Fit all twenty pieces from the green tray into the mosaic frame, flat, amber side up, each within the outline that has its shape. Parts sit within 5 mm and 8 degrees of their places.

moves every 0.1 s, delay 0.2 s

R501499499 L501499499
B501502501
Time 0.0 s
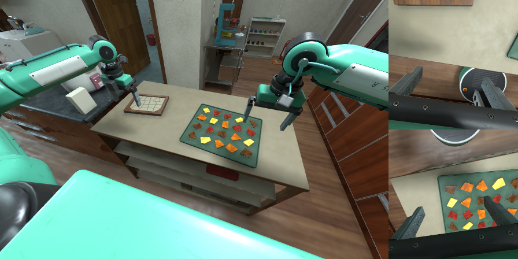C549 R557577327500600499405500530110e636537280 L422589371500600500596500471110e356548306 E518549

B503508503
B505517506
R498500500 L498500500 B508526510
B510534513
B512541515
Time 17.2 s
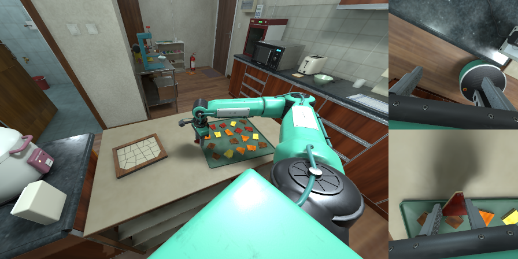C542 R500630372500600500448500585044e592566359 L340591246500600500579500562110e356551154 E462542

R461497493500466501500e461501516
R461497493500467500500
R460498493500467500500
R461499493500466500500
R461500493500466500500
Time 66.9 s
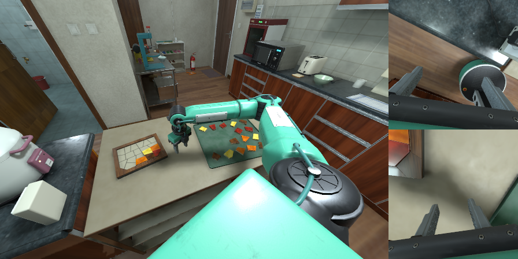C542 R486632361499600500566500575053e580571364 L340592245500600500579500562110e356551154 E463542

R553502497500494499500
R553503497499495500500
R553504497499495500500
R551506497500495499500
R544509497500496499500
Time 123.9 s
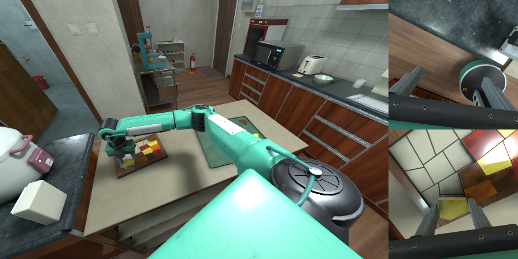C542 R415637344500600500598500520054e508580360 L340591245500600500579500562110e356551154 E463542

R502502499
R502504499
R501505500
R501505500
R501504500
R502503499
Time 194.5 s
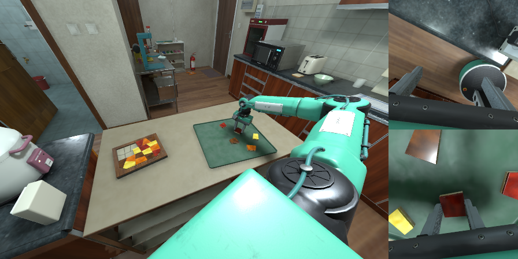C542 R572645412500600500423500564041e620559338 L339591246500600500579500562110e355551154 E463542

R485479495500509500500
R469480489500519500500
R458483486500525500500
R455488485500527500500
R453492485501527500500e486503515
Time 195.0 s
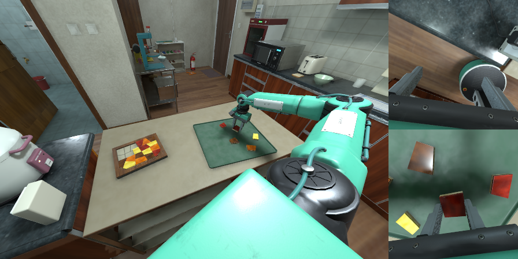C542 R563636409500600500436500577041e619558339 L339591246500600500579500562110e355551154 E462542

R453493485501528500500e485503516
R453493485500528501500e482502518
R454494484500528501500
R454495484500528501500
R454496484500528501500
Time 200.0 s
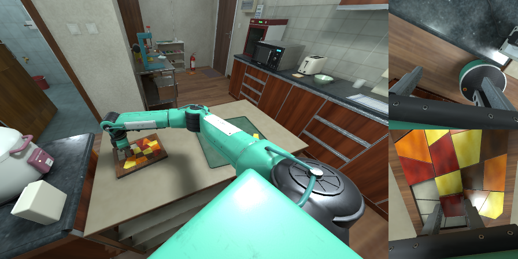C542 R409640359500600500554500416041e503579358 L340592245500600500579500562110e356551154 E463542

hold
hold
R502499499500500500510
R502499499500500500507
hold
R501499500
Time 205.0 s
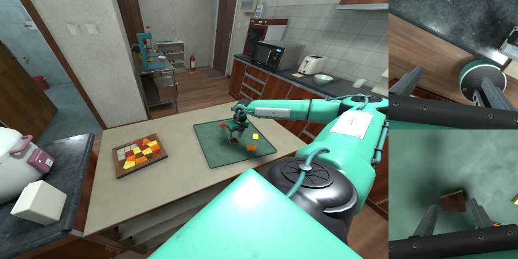C542 R559640390500600500595500533059e625555331 L339591246500600500579500562110e355551154 E463542

hold
R500502499
R500506499
R500509499
R501510499
R501507499
R500504499
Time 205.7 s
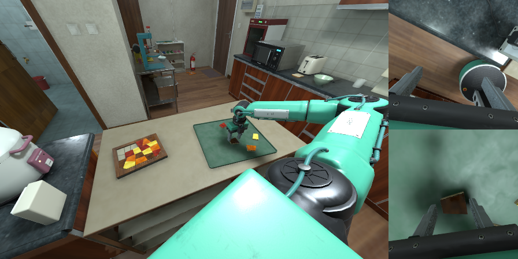C542 R559644390501600500595500533059e625555332 L339591246500600500579500562110e355551154 E463542

hold
R500500499
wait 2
R501499499500500501460
R501499499500500501460
R500499499500500500460
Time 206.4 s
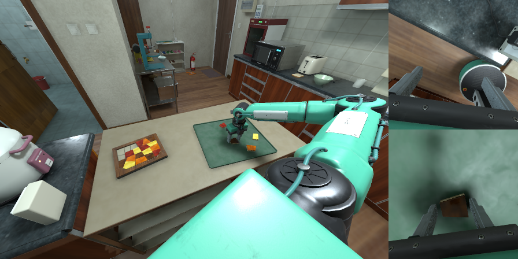C542 R559645389500600500595500533059e624556333 L339591246500600500579500562110e355551154 E463542

R500499499501500500490
R500499499501500500490
R501499499500500500490
hold
hold
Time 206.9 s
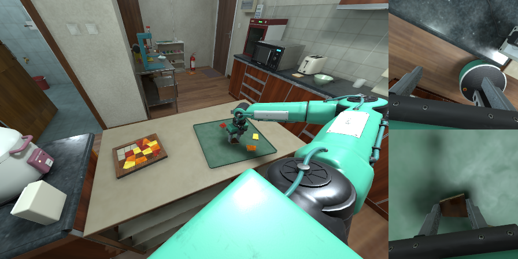C542 R559645389500600500595500533047e625555332 L339591246500600500579500562110e355551154 E463542

hold
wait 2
R500491499
R497483499500501500500
R482479498500505500500
R465479496500509500500
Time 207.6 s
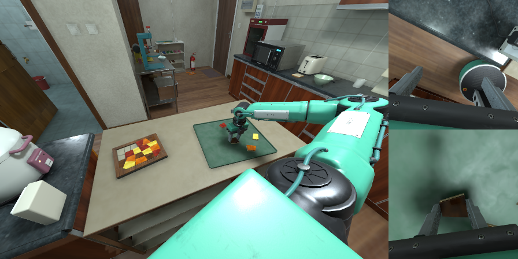C542 R558641389500600500595500532047e625555332 L339591246500600500579500562110e355551154 E463542

R452483495500512500500
R446488495500514500500
R444491494500514500500e470512532
R445492494500514500500e465510532
R444492494501514500500e463510531
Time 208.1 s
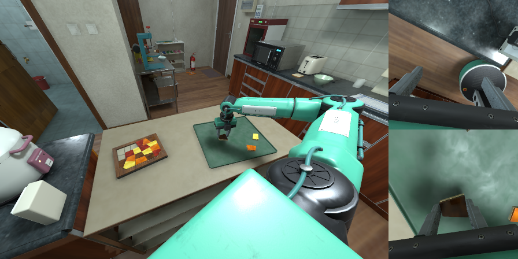C542 R534634387500600500599500511047e615561343 L339592246500600500579500562110e355551154 E463542

R444494494500514501500e459512530
R444495494500514501500e458510528
R445496494500514500500
R445496494501515500500
R444496494501515501500
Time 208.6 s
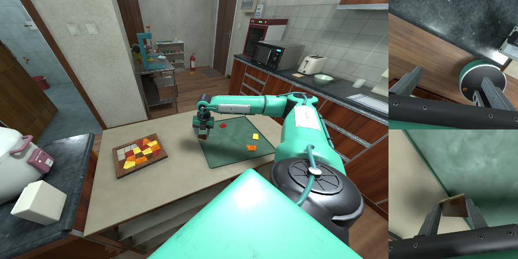C542 R504631384500600500599500485047e593566358 L340592246500600500579500562110e356551154 E463542

R444496494500514501500
R445497494500514501500
R445498494500514500500e446504514
R445498494500514500500
R445498495501514501500
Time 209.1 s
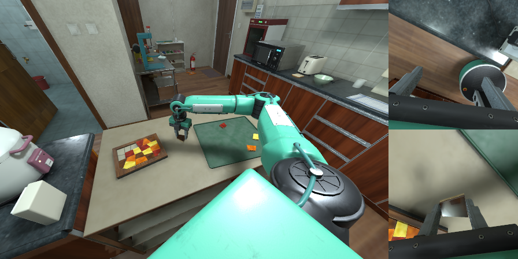C543 R474630381500600500591500459047e566570368 L340592245500600500579500562110e356551154 E463542

R445499495501515501500
R445500494500515501500
R444500494500514501500
R445501495501514501500
R445502495501514500500
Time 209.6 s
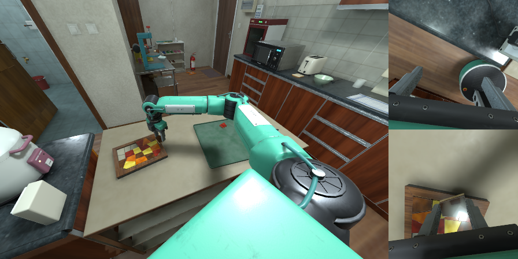C543 R443629378500600499577499436047e537573369 L340592245500600500579500562110e356551154 E463542

R446504495500514500500
R447505495500514501500
R455508496501512501500
R465510497501509501500
R481511498501505501500
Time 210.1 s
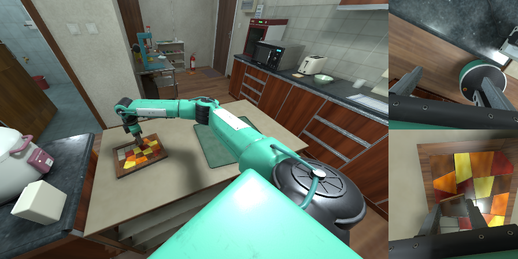C542 R415632375501600499558499418047e508574361 L340592245500600500579500562110e356551154 E462542

R494510500
R501506501
hold
hold
hold
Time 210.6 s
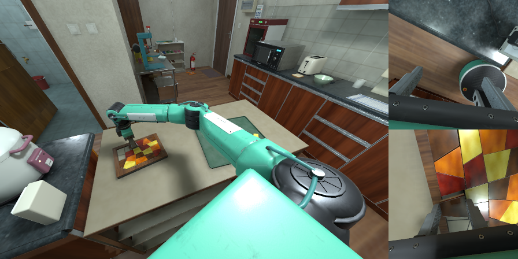C543 R409637374500600500554500416047e502576358 L340591245500600500579500562110e356551154 E462542

hold
hold
R503499500
hold
hold
hold
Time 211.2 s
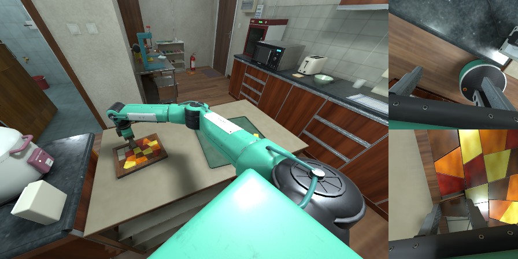C542 R410637374500600500554500416047e502576358 L340592245500600500579500562110e356551154 E463542

R501501500500501500500
R502503499
R502504499
R502503500
R501502500
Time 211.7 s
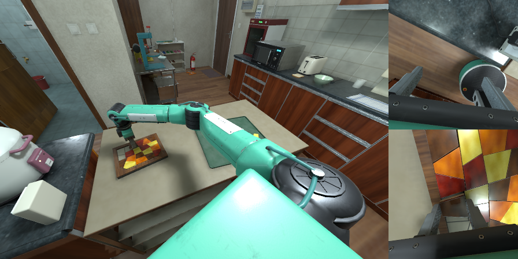C542 R410638374500600500553500415047e502577358 L340592245500600500579500562110e356551154 E463542

R501501499
R502500499
hold
R502500500
hold
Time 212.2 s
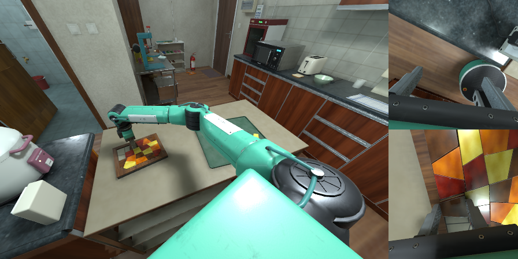C542 R410639374500600500553500415047e502577358 L340592245500600500579500562110e356551154 E463542

R502502500
R503503500
hold
hold
R501499500
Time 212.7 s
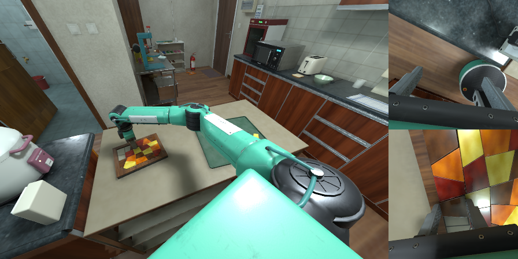C542 R411641374500600500553500415047e503578358 L340592245500600500579500562110e356551154 E463542

hold
R501499500500500500510
R501499499500500500508
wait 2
R502499500
hold
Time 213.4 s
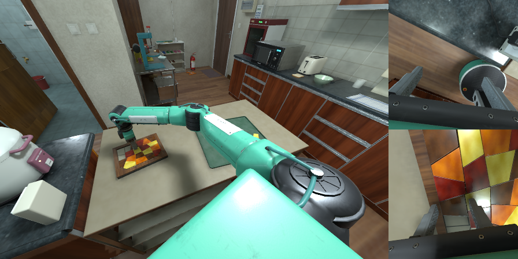C542 R410641374500600500553500415057e503578358 L340592245500600500579500562110e356551154 E463542

hold
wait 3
R503492500
R507485502
R522484508
R539487513500499500500
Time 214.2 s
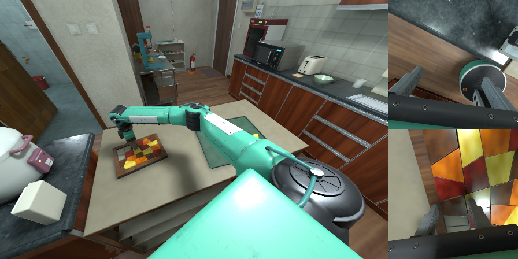C542 R411639374500600500553500416055e504577359 L340592245500600500579500562110e356551154 E463542

R550491517
R552493518
R552495517499499500500e546495512
R552495517
R553496518
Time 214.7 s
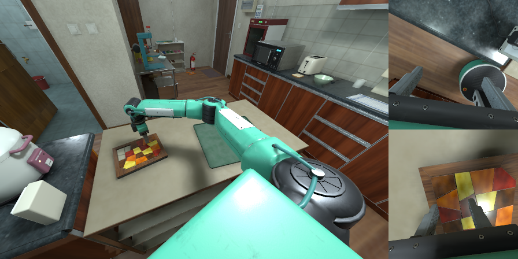C543 R432633382500600500554500416055e527574367 L340591245500600500579500562110e356551154 E462542

R552497518500499500500
R552498518
R552498518500499499500
R552498518
R552498517
